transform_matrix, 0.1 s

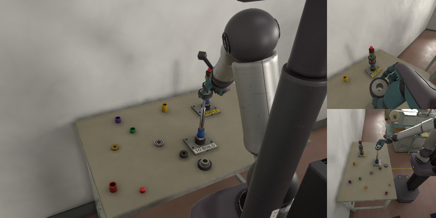R 561 -96 1039, 49 25 -84, 46 -89 0, 34, tips 14 13 124, 15 80 125, 6 45 63, -10 43 56, -22 42 51. Camera -259 401 1605, 77 -29 -57, -35 -94 1
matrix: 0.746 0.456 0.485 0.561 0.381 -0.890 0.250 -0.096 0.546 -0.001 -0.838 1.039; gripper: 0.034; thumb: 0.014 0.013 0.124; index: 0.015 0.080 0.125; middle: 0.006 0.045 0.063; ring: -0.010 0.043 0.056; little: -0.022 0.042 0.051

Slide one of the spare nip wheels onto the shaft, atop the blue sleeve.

matrix: 0.746 0.456 0.485 0.562 0.381 -0.890 0.250 -0.095 0.545 -0.002 -0.838 1.011; gripper: 0.019; thumb: 0.016 0.029 0.122; index: 0.016 0.064 0.124; ring: -0.011 0.043 0.055; little: -0.021 0.041 0.052
